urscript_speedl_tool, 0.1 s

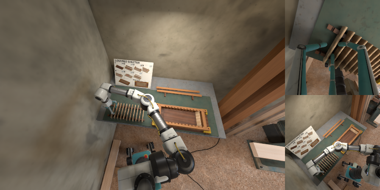R -291 949 383, 9 100 -2, 99 -9 -15, 46, tips 0 -29 199, 25 15 200, -26 15 200. Base. Camera 997, 0 86 50, 100 0 0

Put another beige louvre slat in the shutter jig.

speedl(in_tool([0.000, 0.000, 0.000, 0.00, 0.00, 0.00]), a=5)
rq_move(216)
set_thumb([0.000, -0.020, 0.010])
set_index([0.000, 0.000, 0.000])
set_middle([0.000, 0.000, 0.000])
set_base([0.000, 0.000, 0.00])
